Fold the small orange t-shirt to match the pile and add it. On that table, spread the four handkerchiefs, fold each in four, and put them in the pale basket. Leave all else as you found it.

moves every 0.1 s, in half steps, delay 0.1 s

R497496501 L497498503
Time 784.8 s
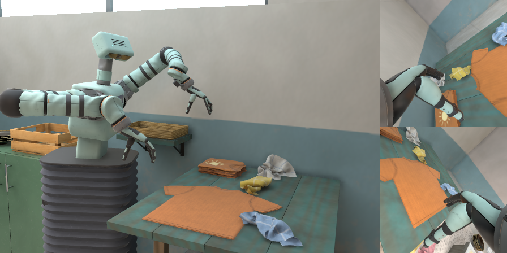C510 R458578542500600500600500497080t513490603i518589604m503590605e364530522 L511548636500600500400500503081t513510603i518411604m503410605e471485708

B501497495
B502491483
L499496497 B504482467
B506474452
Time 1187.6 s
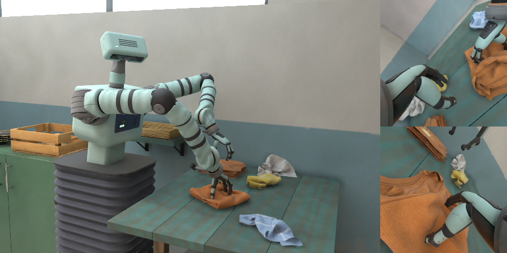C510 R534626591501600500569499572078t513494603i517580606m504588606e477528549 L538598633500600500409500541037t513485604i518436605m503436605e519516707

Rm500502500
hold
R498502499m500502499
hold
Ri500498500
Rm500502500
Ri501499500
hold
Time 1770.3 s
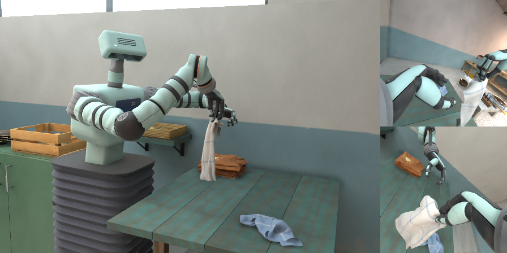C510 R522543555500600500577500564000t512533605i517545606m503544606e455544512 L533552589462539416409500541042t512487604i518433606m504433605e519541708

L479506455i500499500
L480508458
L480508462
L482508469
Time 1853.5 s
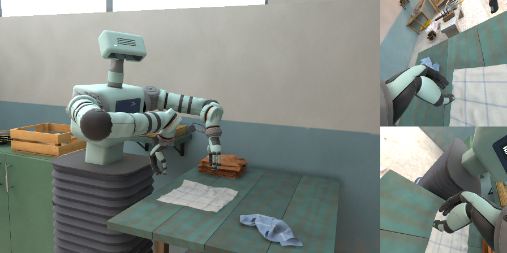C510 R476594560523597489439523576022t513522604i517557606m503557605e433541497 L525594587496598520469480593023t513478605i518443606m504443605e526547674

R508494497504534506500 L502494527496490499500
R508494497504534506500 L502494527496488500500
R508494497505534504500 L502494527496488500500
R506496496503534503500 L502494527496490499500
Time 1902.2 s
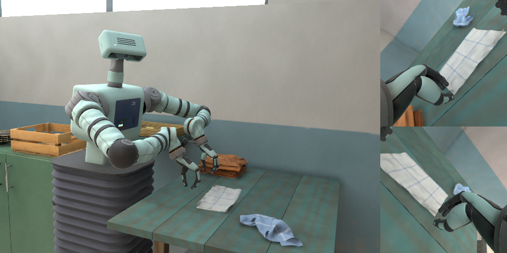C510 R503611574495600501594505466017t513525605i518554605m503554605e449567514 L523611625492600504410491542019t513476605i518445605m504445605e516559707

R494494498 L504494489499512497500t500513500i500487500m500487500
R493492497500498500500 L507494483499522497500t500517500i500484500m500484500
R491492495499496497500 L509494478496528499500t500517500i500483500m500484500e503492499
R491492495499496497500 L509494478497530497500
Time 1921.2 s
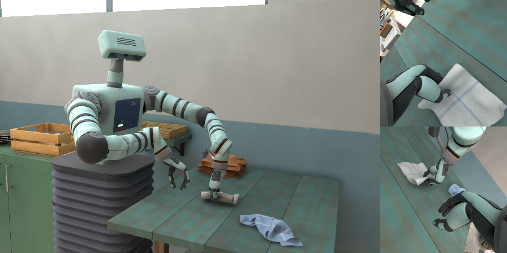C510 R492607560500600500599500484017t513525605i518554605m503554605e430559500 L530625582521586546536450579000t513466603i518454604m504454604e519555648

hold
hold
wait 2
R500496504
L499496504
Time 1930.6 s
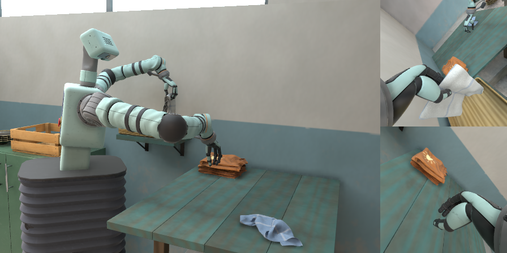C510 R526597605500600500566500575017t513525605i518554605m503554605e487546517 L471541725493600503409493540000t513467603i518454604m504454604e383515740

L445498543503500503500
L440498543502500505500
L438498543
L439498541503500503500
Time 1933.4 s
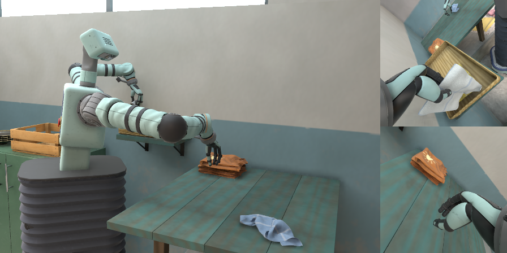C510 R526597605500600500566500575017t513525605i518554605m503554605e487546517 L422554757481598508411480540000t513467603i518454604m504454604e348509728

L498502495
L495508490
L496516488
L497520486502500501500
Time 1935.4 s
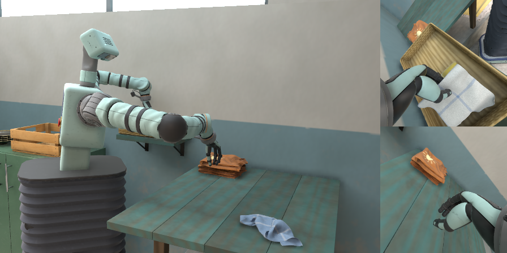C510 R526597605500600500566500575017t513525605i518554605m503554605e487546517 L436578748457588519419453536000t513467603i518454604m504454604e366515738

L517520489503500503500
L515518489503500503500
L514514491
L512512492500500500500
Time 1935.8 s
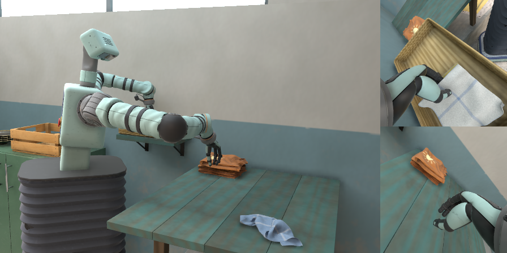C510 R526597605500600500566500575017t513525605i518554605m503554605e487546517 L440582746455587520421450535000t513467603i518454604m504454604e371518740

L508508495
L503504497
L501500496
hold
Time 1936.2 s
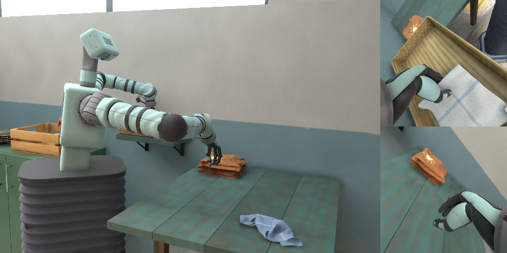C510 R526597605500600500566500575017t513525605i518554605m503554605e487546517 L441584745455587520421450535000t513467603i518454604m504454604e372519740

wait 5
L497496497
hold
L499498497
hold
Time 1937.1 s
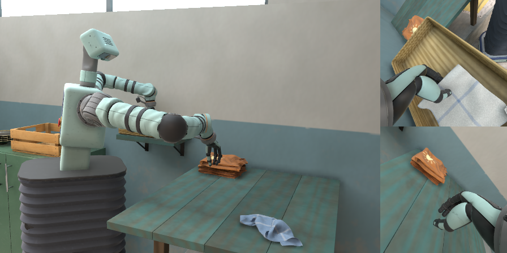C510 R526597605500600500566500575017t513525605i518554605m503554605e487546517 L441584745455587520421450535000t513467603i518454604m504454604e372519740

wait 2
L499496497t500496499i499503499
L499494497t500502500i500498500m500497500
Lt500509501i500492501m500492501
L499494497t500512502i500489501m500490501
hold
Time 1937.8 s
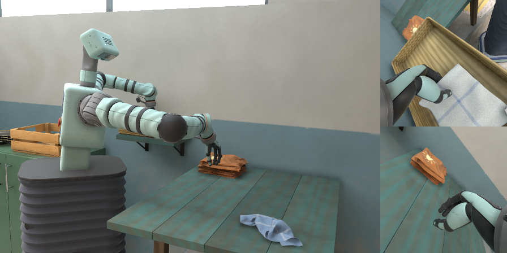C510 R526597605500600500566500575017t513525605i518554605m503554605e487546517 L441584745455587520421450535010t513471604i518449605m504448605e372519740

L498494499i500496500
Lt500502500
L499496497
hold
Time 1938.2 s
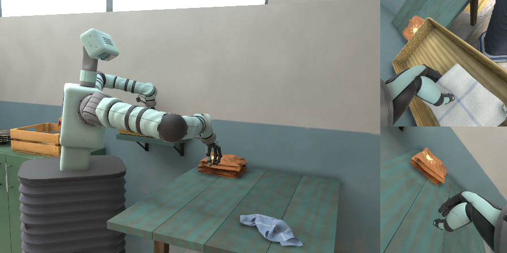C510 R526597605500600500566500575017t513525605i518554605m503554605e487546517 L441583745455587520421450535023t513478605i518443605m504443605e372519740

hold
L503496497499500502500
L507496494501500503500
L511496494502500505500
L514494491504500506500
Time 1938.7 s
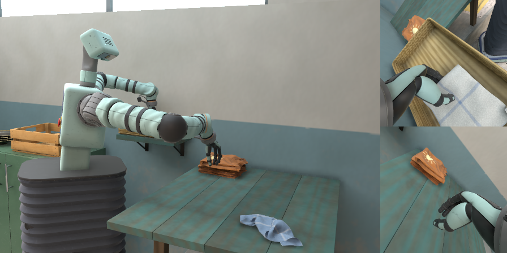C510 R526597605500600500566500575017t513525605i518554605m503554605e487546517 L443583744452586521422448535023t513479605i518443605m504443605e375520741

L517494489504500506500
L517494489502500505500
L517494489e525500501
L517494489
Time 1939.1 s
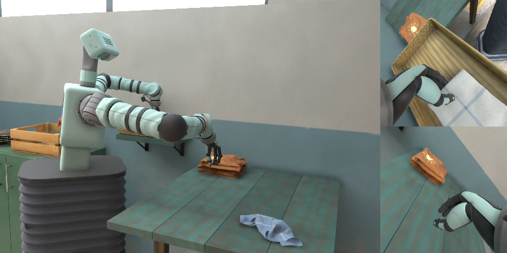C510 R526597605500600500566500575017t513525605i518554605m503554605e487546517 L447582742449583522424445534023t513479605i518443605m504443605e381521741

L517494489499500497500
L517494489498500495500
L517492489498500495500
L516488491498500493500
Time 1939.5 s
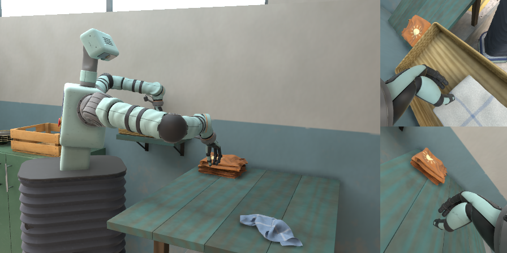C510 R526597605500600500566500575017t513525605i518554605m503554605e487546517 L451582740451585521422447534023t513479605i518443605m504443605e383521741

L516482491496500488500
L514476491493500484500
L512470492492500482500
L508466495492500482500
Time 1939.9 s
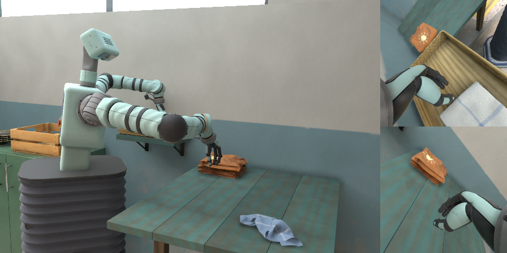C510 R526597605500600500566500575017t513525605i518554605m503554605e487546517 L456577739461591517417458536023t513479605i518443605m504443605e381520741

L501466498492500482500
L496464500491500479500
L490464503491500479500
L486464503491500479500
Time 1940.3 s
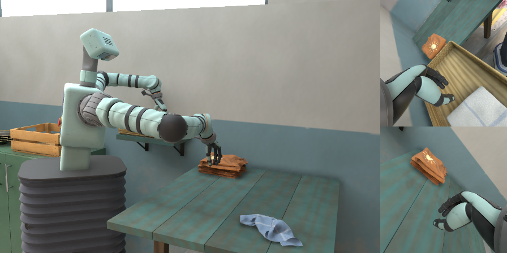C510 R526597605500600500566500575017t513525605i518554605m503554605e487546517 L456570739475596511412473539023t513479605i518443605m504443605e374517740

L486470503493500484500
L489478502495500490500
L493488502496500494500
L498494499
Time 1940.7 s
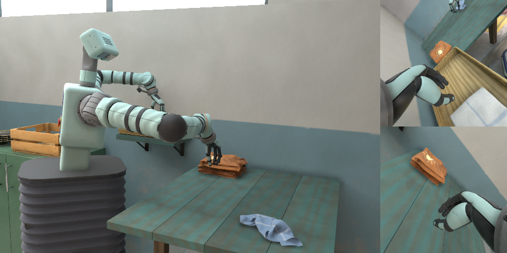C510 R526597605500600500566500575017t513525605i518554605m503554605e487546517 L454566739484599507410483540023t513479605i518443605m504443605e369515738

L499496497500500500500
hold
L499496497
L510490491
L522482481499500497500
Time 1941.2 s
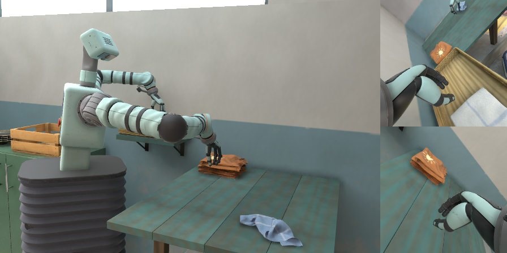C510 R526597605500600500566500575017t513525605i518554605m503554605e487546517 L454565739484599507410483540023t513479605i518443605m504443605e370516739

L536474469498500495500
L548470461498500495500
L551472458498500493500
L549476457497500492500
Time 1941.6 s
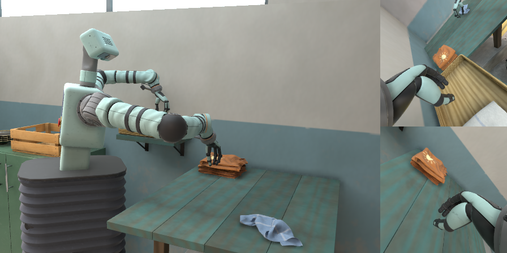C510 R526597605500600500566500575017t513525605i518554605m503554605e487546517 L464560732487599505409486540023t513479605i518443605m504443605e377517740

L548486454496500494500
L547492452498500495500
L545496451498500495500
L546498449498500495500
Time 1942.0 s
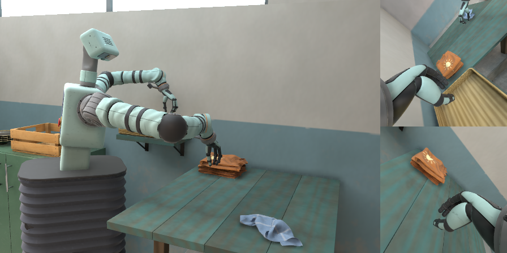C510 R526597605500600500566500575017t513525605i518554605m503554605e487546517 L475558722491600503409491540023t513479605i518443605m504443605e388519741

L546498447500500496500e549502495
L544498446500500496500
L543498446498500495500
L541498443498500495500
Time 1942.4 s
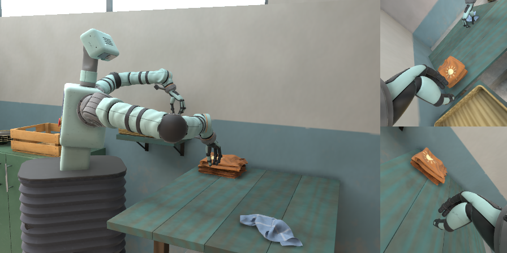C510 R526597605500600500566500575017t513525605i518554605m503554605e487546517 L486558710494600503409494540023t513479605i518443605m504443605e399520739

L540498442498500495500
L540500441498500495500
L540500441498500495500
L538500440498500495500
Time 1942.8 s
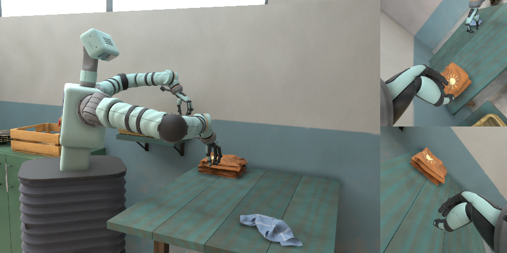C510 R526597605500600500566500575017t513525605i518554605m503554605e487546517 L496559697497600501409497540023t513479605i518443605m504443605e411521736

L528500451500500496500
L518498464500500496500
L507498481
L500498496
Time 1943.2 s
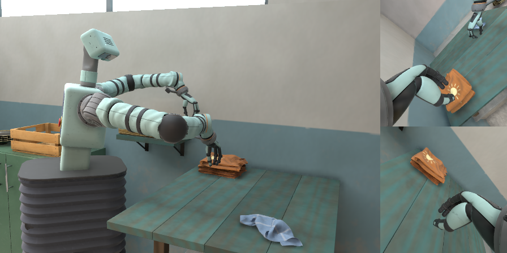C510 R526597605500600500566500575017t513525605i518554605m503554605e487546517 L502559688500600500408500540023t513479605i518443605m504443605e417522733

hold
hold
hold
hold
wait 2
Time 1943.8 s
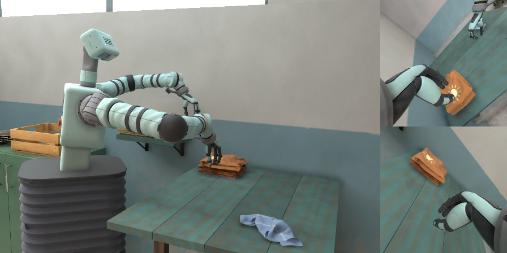C510 R526597605500600500566500575017t513525605i518554605m503554605e487546517 L502559688500600500409500540023t513479605i518443605m504443605e417522733

hold
B500500498
B502501490
B505503478
B507505467
L501500503 B508506456
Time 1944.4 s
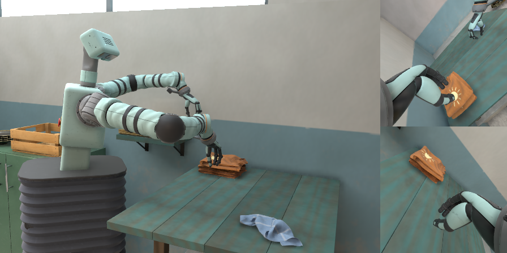C510 R527597599500600500569500572017t513525605i518554605m503554605e483546513 L507559683500600500411500545023t513479605i518443605m504443605e426522733

B510507447
B513507440
B514508433
B514509427
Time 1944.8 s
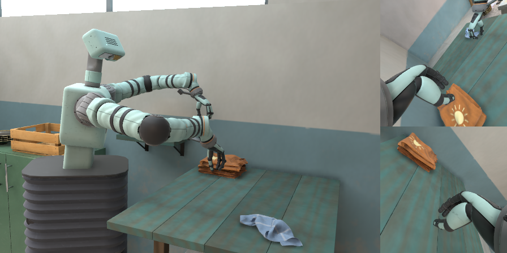C510 R527597580500600500581500559017t513525605i518554605m503554605e468546502 L522559667500600500419500559023t513479605i518443605m504443605e453522728

B515509425
B516509424
B515509425
B515509427
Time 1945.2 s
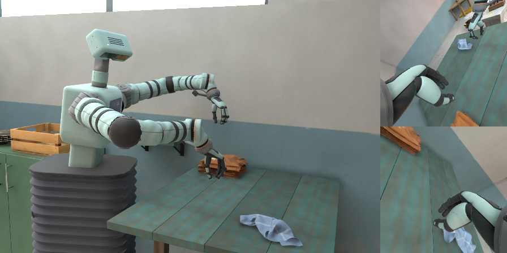C510 R523597554500600500592500539017t513525605i518554605m503554605e446546492 L538559639500600500436500576023t513479605i518443605m504443605e485522716

B514509431
B512508438
B511507446
B509506455
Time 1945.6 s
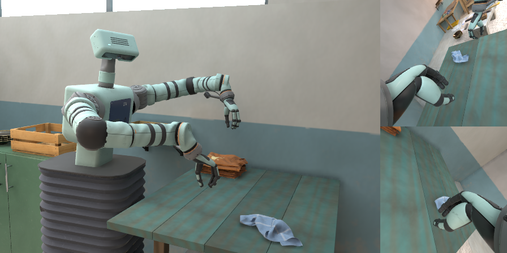C510 R514597533500600500598500519017t513525605i518554605m503554605e427546487 L546560613500600500452500588023t513479605i518443605m504443605e509522700

B507504464
B505503475
B503502487
hold
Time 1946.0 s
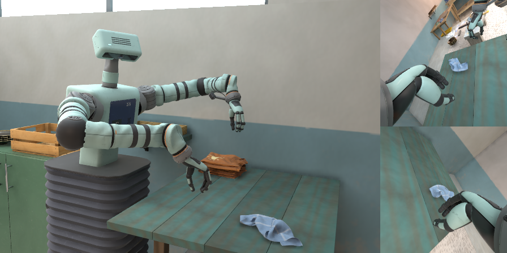C510 R508597523500600500600500509017t513525605i518554605m503554605e419546487 L548559600500600500461500592023t513479605i518443605m504443605e518522692

hold
hold
hold
hold
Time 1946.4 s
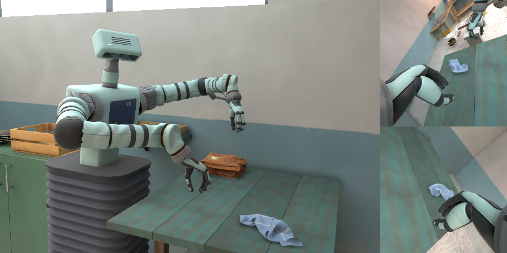C510 R508597523500600500600500509017t513525605i518554605m503554605e419546487 L548559600500600500462500592023t513479605i518443605m504443605e518522692

R514500503501502498500t500498500i500502500m500502500
R529502509t500495500i500505500m500505500
R544504513500504496500i500504500
R556508515498506493500
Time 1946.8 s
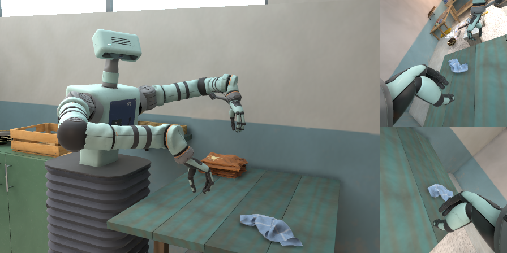C510 R513597524501600500600499508023t513522605i518557605m503557605e425548489 L548559600500600500461500592023t513479605i518443605m504443605e518522692

R561510515500506494500
R559510514501506492500
R555510513499506491500
R551510513499506491500
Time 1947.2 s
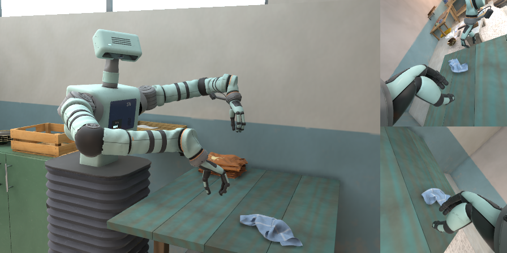C510 R526600527505600501600495504026t513520605i518559605m503559605e435553494 L548559600500600500461500592023t513479605i518443605m504443605e518522692

R547512512498506493500
R548512510498506493500
R546512509500504494500
R544514509500504494500
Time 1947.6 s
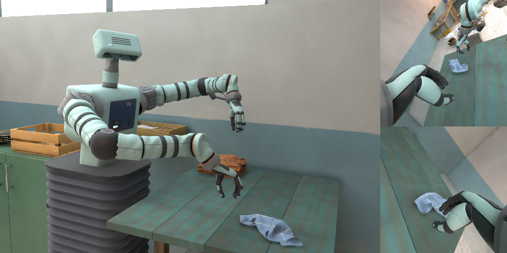C510 R538604530510600500600490499026t513520605i518559605m503559605e443557501 L548559600500600500461500592023t513479605i518443605m504443605e518522692

R540516507498506493500
R538516506498506493500
R536516507499506491500
R534516507
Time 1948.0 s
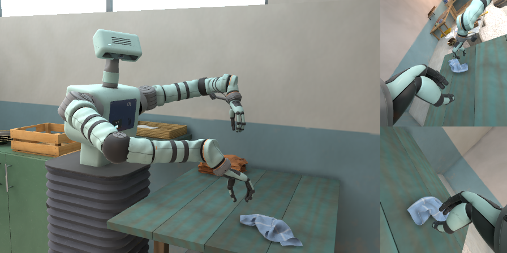C510 R548608531514599499599486496026t513520605i518559605m503559605e449561507 L548559600500600500461500592023t513479605i518443605m504443605e518522692

R526512504500504496500
R516508502500504496500
R506502502
hold
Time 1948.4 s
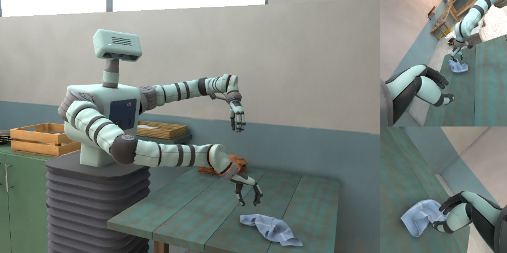C510 R553611532517599499598483493026t513520605i518559605m503559605e452563511 L548559600500600500461500592023t513479605i518443605m504443605e518522692

hold
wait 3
R496498499
R497496497
hold
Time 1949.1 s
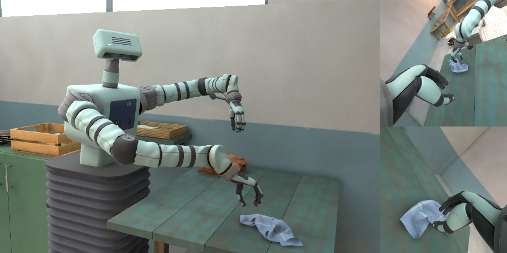C510 R553611532517599499598483493026t513520605i518559605m503559605e452563511 L548559600500600500461500592023t513479605i518443605m504443605e518522692

hold
hold
L497498501
Re503502497 L498504499e506516496
R497494501 L498512499e508530495
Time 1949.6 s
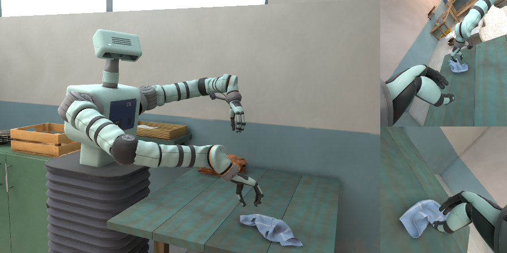C510 R553611531517599499598483493026t513520605i518559605m503559605e452562510 L548560600500600500461500592023t513479605i518443605m504443605e518523692

Re504512491 L498520499e510536495
R498494499e504516489 L500524500e510538497
Re506520485 L498528499e511544498
Re507524483 L497530501e512546496
